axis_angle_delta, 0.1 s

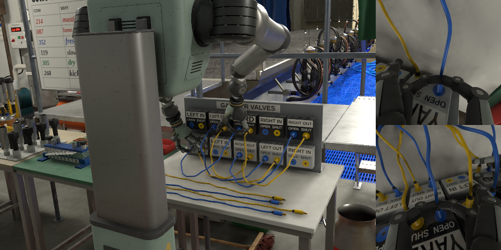R 664 29 167, 28 19 -94, 8 97 22, 0, tips 0 -10 129, 23 76 146, 0 6 131, -23 79 145. L 665 264 49, 22 -28 -93, -3 95 -30, 0, tips 0 13 131, 23 -78 145, 0 -4 133, -23 -78 145. Base. Camera -842 -633 668, 83 49 -27, 50 -86 -6

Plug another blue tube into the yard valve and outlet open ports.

right position: -0.4 0.0 0.2; rotation: -0.96 -0.23 0.16 0.1; thumb: 0.0 0.1 -0.3; index: 0.0 1.7 -0.9; middle: 0.0 -0.4 -0.7; ring: 0.0 1.4 -0.8
left position: -0.4 -0.1 0.2; rotation: -0.19 -0.65 -0.74 0.3; thumb: 0.0 -0.5 -0.6; index: 0.0 -1.7 -1.0; middle: 0.0 0.5 -1.0; ring: 0.0 -1.4 -0.8
base: 0.0 0.0 0.0
